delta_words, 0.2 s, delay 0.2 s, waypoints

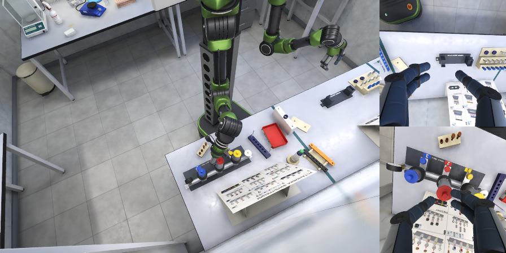R 42 981 355, 0 100 0, 68 0 73, 30, tips 0 -24 146, 12 23 147, -12 23 147. L 716 947 878, 17 98 -11, 92 -12 36, 48, tips 0 33 145, 12 -32 147, -12 -32 146. Base. Camera 1218, -9 87 48, 99 10 0

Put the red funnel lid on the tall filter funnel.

R left 56 up 3 away 46 cw 11 open 1t500500500i500501500m500501500 L right 0 tipaway 0 open 1t500500500i500500500m500499500 B500500500
